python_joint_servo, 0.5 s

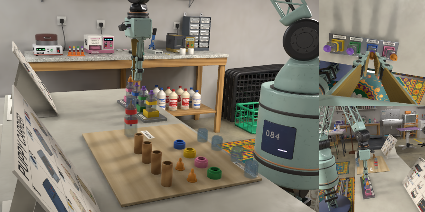R joints 65 31 118 0 30 -48, 301 -595 152, 0 0 -100, -30 -95 0, 15. Torso joints 154. Base. Camera 1223 564 418, -65 -71 -26, -74 67 3
arm.servo_j([1.142, 0.547, 2.065, -0.004, 0.526, -0.836])
arm.gripper.move(0.015)
torso.move(0.154)
base.move(0.000, 0.000, 0.000)

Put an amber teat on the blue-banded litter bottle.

arm.servo_j([1.141, 0.567, 2.072, -0.007, 0.499, -0.832])
arm.gripper.move(0.013)
